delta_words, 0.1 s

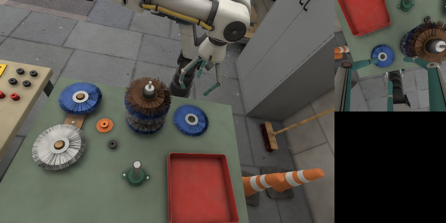R 198 484 435, 0 100 0, -68 1 73, 90, tips 0 -49 200, 45 26 199, -46 26 200. Base. Camera 782, 15 84 52, 99 -17 0

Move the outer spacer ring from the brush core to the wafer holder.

R left 57 up 32 near 3 tipaway 0 close 14t500505500i493496500m507496500 B500500500
